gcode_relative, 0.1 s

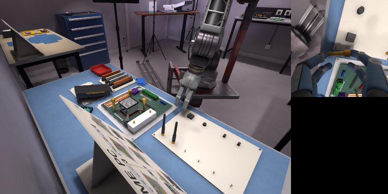R 645 -204 41, 2 -16 -99, 87 -48 10, 52, tips 18 -34 146, 18 34 147, -18 29 146, -18 -28 146. Base. Camera 1159 -365 439, -81 -1 -59, -1 100 -1

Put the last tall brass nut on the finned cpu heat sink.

G91 G1 X23.5 Y-4.7 Z0.7 A-0.2 B0.2 C5.9 S37.0
